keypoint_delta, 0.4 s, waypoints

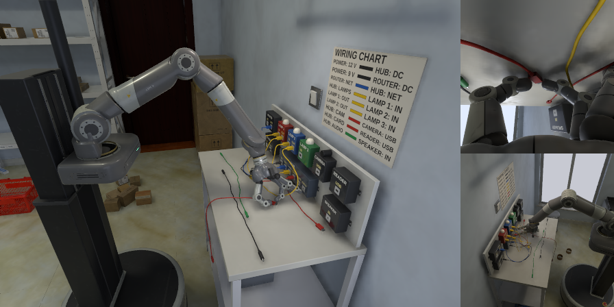R 179 663 853, 31 86 -40, 86 -7 50, 16, tips 0 -21 157, 30 121 159, 0 18 159, -30 120 161. Camera 671, 0 45 89, 100 1 0

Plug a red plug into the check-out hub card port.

R499505503496499498495501499t500500501i500499501m500500501r500501499
